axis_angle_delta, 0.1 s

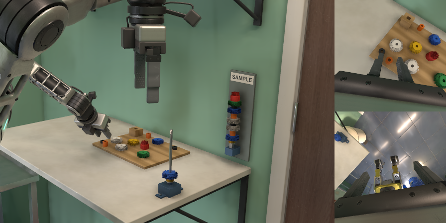R 382 -129 1226, 0 0 -100, 0 -100 0, 110. L 372 580 899, 44 56 -70, 79 -61 0, 33. Base. Camera 225 -895 1402, 24 93 -27, 97 -25 3

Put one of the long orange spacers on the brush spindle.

right position: 0.0 0.0 0.0
left position: 0.5 0.5 -1.7; rotation: -0.45 0.69 -0.57 0.1
base: 0.0 0.0 0.0
